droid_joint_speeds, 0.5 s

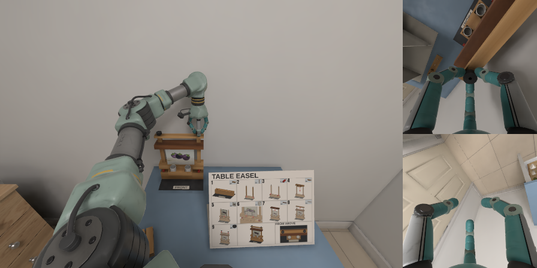R joints 123 69 -102 119 120 -116 12, 474 -408 397, 43 -23 -87, 31 95 -10, 51, tips 0 -33 146, 29 16 147, -29 17 146. L joints 101 64 -87 66 134 -128 -20, 504 555 320, 1 1 -100, -38 93 0, 22, tips 0 19 146, 16 -9 146, -17 -9 146. Torso joints 375. Base. Head 48 31. Camera 86 68 694, 57 64 -51, 74 -67 0

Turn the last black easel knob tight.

[0.00, 0.00, 0.00, 0.00, 0.00, 0.00, 0.00, 0.65, 0.000, 0.000, 0.000, 0.000, 0.000, 0.000, 0.000, 0.000, 0.000, -0.24, -0.03, 0.42, -0.02, -0.02, -0.24, -1.78, 0.95, 0.000, 0.000, 0.000, 0.000, 0.000, 0.000, 0.000, 0.000, 0.000, 0.000, 0.000, 0.000, 0.000, 0.00, 0.00]
